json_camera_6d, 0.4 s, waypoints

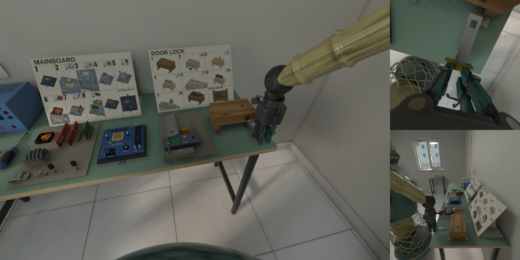R 261 25 668, 3 76 65, 98 -16 15, 19. Camera 1343, 0 -74 -68
{"arm": {"position": [0.261, 0.025, 0.668], "rotation": [-0.219, -0.630, 0.745, 0.975, -0.163, 0.149], "gripper": 0.019}}

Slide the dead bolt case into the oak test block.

{"arm": {"position": [0.256, 0.016, 0.679], "rotation": [-0.192, -0.637, 0.747, 0.981, -0.138, 0.135], "gripper": 0.000}}
